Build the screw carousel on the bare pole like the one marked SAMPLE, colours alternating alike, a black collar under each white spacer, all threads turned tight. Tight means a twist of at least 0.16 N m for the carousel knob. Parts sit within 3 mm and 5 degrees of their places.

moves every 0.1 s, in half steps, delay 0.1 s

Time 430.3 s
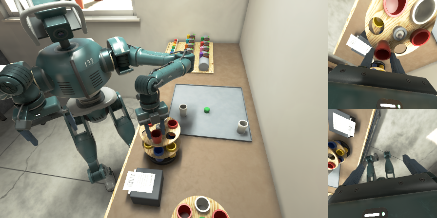C544 R407616343501600499411500454110e334574340 L486648362507598481594500534045e520610436

L500528500
L500516500
hold
hold
hold
L500500500500500500510
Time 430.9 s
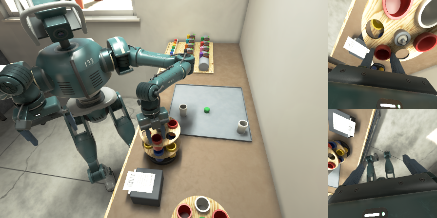C544 R407616343501600499411500454110e334574340 L486652362507598481594500534045e520612436

L500500500500500500508
hold
hold
L503486507500498500500
L506462515502496500500
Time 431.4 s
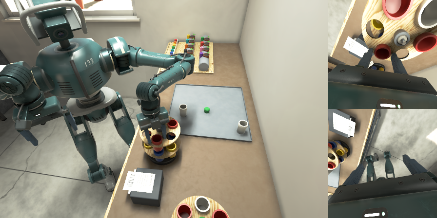C544 R407616343501600499411500454110e334574340 L487651362507598481594500534053e520612437

L516446537506488503506e509472522
L531446568510478504500e514470551
L543462596513468506500
L550484614515464509500
L553502622516460511500
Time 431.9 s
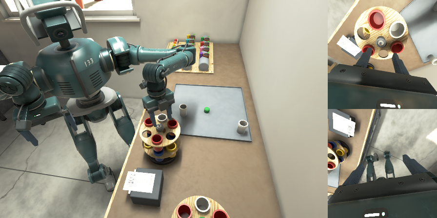C544 R407616343501600499411500454110e334574340 L495640382505599491584501554059e523607452

L551520624516460511500
L549536622516462513500
L550550618514462512500
L546560613512462512500
L543568608512464512500
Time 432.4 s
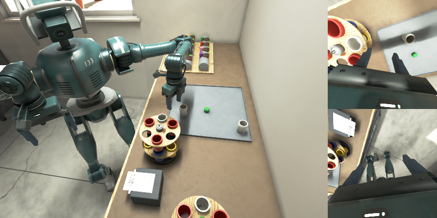C544 R407616343501600499411500454110e334574340 L507649410496600503563501578059e522609478

L542570600510468514500
L543574598508468513500
L535568585506472511500
L524560561505480507500e474496544
L515546535503488505500
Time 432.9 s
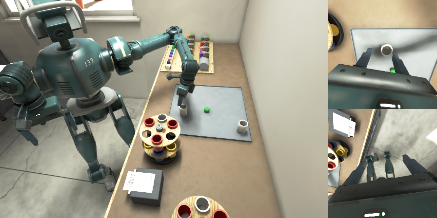C544 R407616343501600499411500454110e334574340 L518669437482598507538500593059e510606505

L506528513
L501514504
L500506500
hold
hold
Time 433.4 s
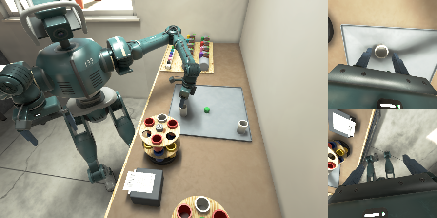C544 R407616343501600499411500454110e334574340 L518673438481598507536500593059e510606506

hold
L502524498
L502546498
L502546500
L500530500
hold
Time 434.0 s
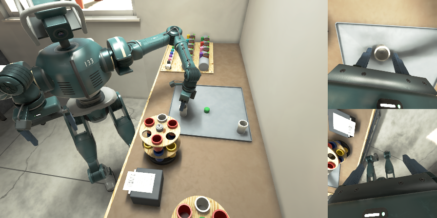C544 R407616343501600499411500454110e334574340 L519681438481598507536500593059e511606504

L500504500
hold
L500500500500500500474
hold
hold
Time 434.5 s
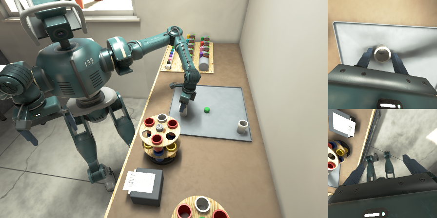C544 R407616343501600499411500454110e334574340 L519682438481598507536500593047e511606504

hold
hold
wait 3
L495474491500496500500
L487444480500492500500
L474420463500488500500
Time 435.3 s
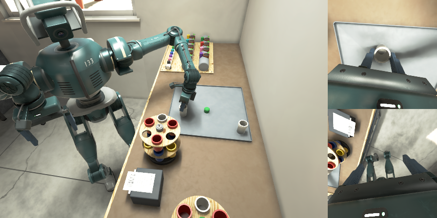C544 R407616343501600499411500454110e334574340 L518680437481598507535500594044e511606504

L462406447500484500500
L458402436500482500500
L454402432500480500500
L453400429500478500500
L453402429500478500500
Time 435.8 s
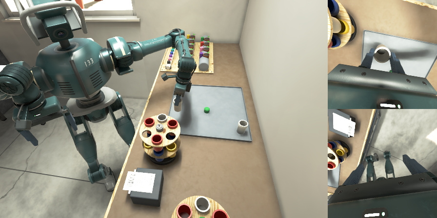C544 R407616343501600499411500454110e334574340 L508653422481598503519500598044e517608492

L451408429500478502500
Re500500500 L448414423500476502500e527484399
L443430414500474500500
L437446404500470500500
L431466400500468500500
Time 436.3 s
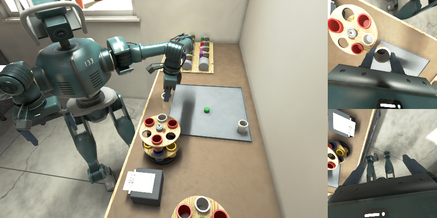C544 R407616343501600499411500454110e334574340 L494630401481598499497500600044e524604465

L430480397500468500500
L431502400498468500500
L440526411498472500500
L456544434498478502500e487504445
L474550459500486502500
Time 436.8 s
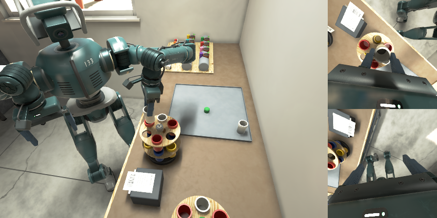C544 R407616343501600499411500454110e334574340 L476630376482598494470500595044e520602439

L491538482
L499520496498498500500
L500510500
hold
hold
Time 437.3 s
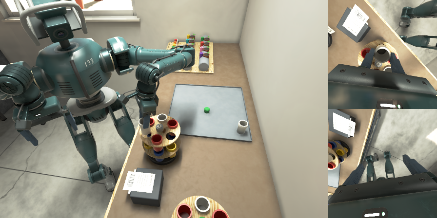C544 R407616343501600499411500454110e334574340 L474637372482598493466500594044e520604439

hold
hold
L500510500
L500518500
L500522500
L500522500
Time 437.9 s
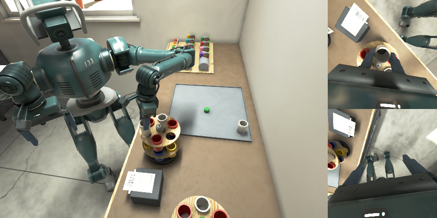C544 R407616343501600499411500454110e334574340 L474640372481598493466500594044e521605439

L500536500
L500546500
L500548500
L500542500
L500530500
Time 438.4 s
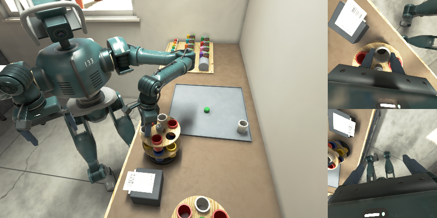C544 R407616343501600499411500454110e334574340 L474651372482598493466500594044e521610440

L500514500
L500506500
hold
hold
L500500500502500500510
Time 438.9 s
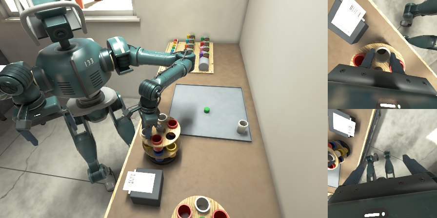C544 R407616343501600499411500454110e334574340 L474653372482598493466501594044e521611440

L500500500502500500509
L500500500500500500500
hold
L502496500
L508474501
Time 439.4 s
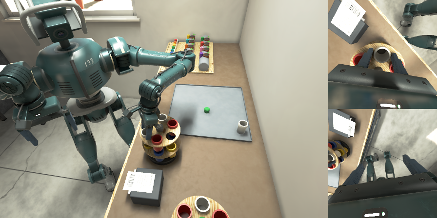C544 R407616343501600499411500454110e334574340 L474653372481598493466500594053e521611440

L518452503500502498506
L545442511503506494500
L574448520504508490500
L601468527504510487500e509482542
L617492529505514485500e509486546
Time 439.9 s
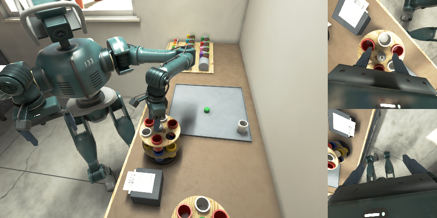C544 R407616343501600499411500454110e334574340 L489641376487599496471500596059e522606446

L623512530505514485500
L622524532505514483500
L624530533503514482500
L621532530503514484500
L621536530503514484500
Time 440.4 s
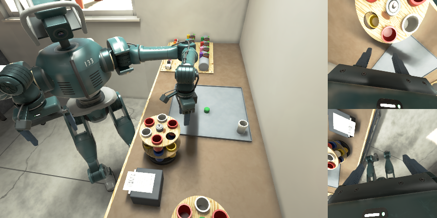C544 R407616343501600499411500454110e334574340 L522647384501600500483500599059e524607458

L619536528503514482500
L621538528501512482500
L621536528501512482500e502504523
L621536528501514482500e499502518
L621534528499514482500e500504512
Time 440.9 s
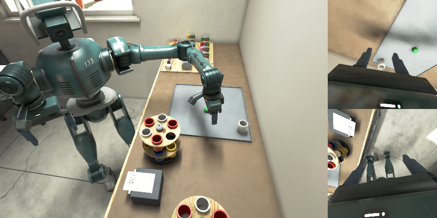C544 R407616343501600499411500454110e334574340 L554656392517599501495500600059e524609464

L621536528499514484500e499508506
L619536526499514484500e501508494
L613538525499514484500
L608540522499512484500
L585540516498510486500
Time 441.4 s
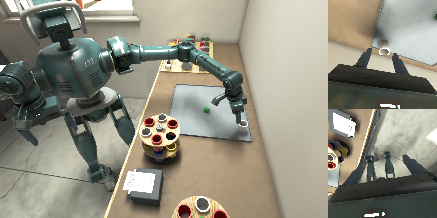C544 R407616343501600499411500454110e334574340 L584666400530595498507500600059e524612462

L555536509498506489500
L526526500
L509516497
L500508498
L498504498
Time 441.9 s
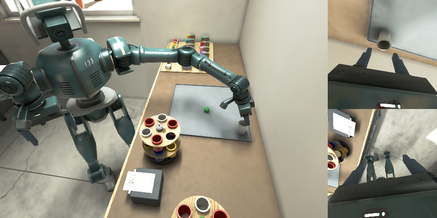C544 R407616343501600499411500454110e334574340 L592672402534594497510500600059e524614460

hold
hold
hold
L500524502
L499546504
L500546502
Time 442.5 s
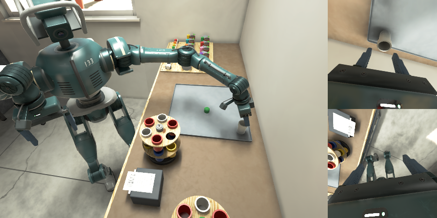C544 R407616343501600499411500454110e334574340 L592676402534594497510500600059e524616460

L498530500
L498514500
hold
hold
L500500500500502500474
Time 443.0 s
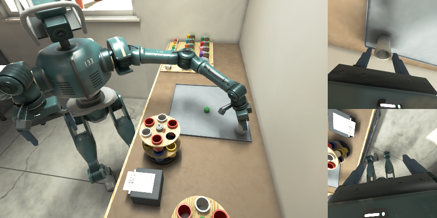C544 R407616343501600499411500454110e334574340 L592681402534594496510500600059e523617459

hold
L500500500500500500500
hold
hold
hold
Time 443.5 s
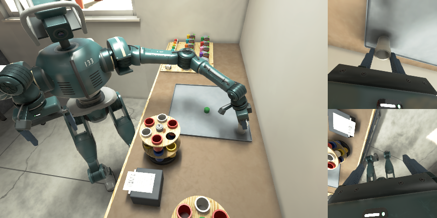C544 R407616343501600499411500454110e334574340 L592681402534594496510500599045e523617459

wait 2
L487476494500502500500
L468450487500506500500
L437434477500512500500
L412430467500516500500e502470535
L397428461500520500500
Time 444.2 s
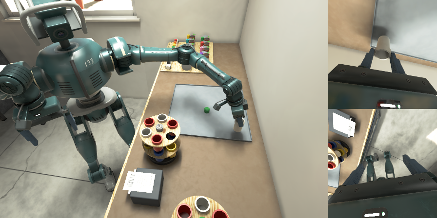C544 R407616343501600499411500454110e334574340 L580669397535594493518500598045e524613466

L391430460502520502500
L389434459502520502500
L389434457500520502500
L389434457500522502500
L390432456500522500500
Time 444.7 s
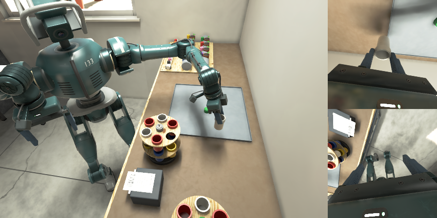C544 R407616343501600499411500454110e334574340 L551651386532594487536500593045e524609467

L390432456502520500500e500476462
L388432455502520502500
L385436457500522502500
L385446457500522502500
L385464457500522500500
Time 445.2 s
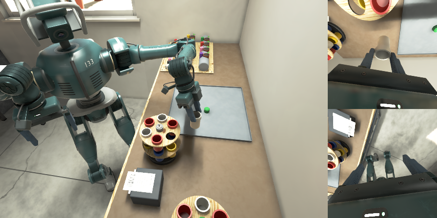C544 R407616343501600499411500454110e334574341 L521634375529594481554500584045e523603455

L389486457500522500500
L412512465500516500500
L443526478500510502500e495500471
L469526489500506502500
L490516496
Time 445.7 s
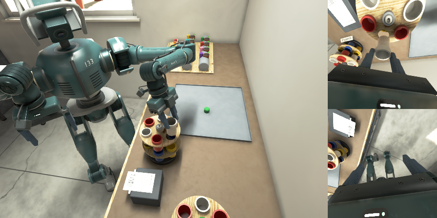C544 R407616343501600499411500454110e334573340 L501636367526594478564500577045e521602443

L500510500
hold
L500502500
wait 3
L500508502
L498516502
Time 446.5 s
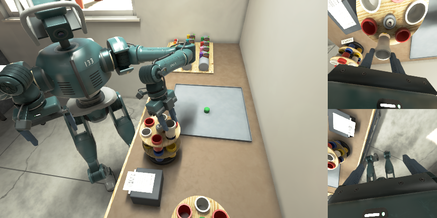C544 R407616343501600499411500454110e334574340 L501637367526594478564500577045e522603444

L500522502
L500524502
L500536502
L500546500
L500548500
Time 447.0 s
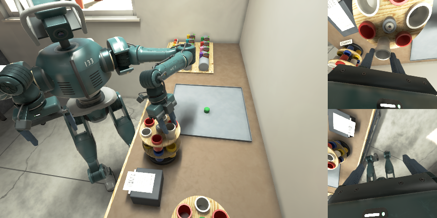C544 R407616343501600499411500454110e334574340 L501645367526594478564500577045e522606445

L500542500
L500528500
L500516500
L500506500
hold
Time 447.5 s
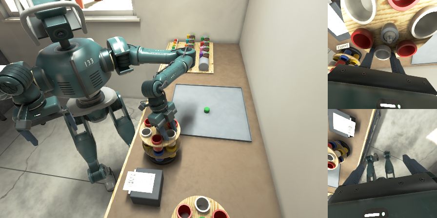C544 R407616343501600499411500454110e334574340 L501653367526594478564500577045e522609445

hold
L500500500500500500510
L500500500500500500508
hold
hold
